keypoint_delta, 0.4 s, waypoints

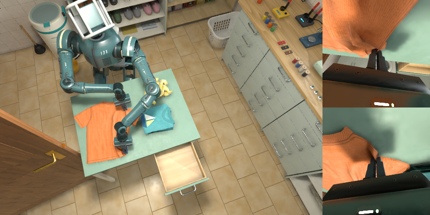R -257 1368 590, 8 96 -26, 95 0 32, 5. L -231 1367 281, 5 86 -50, 99 1 12, 5. Base. Camera 2184, 0 92 40, 100 0 0

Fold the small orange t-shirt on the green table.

R499493502496499499504499502 L502491501504501501495501500 B500500500
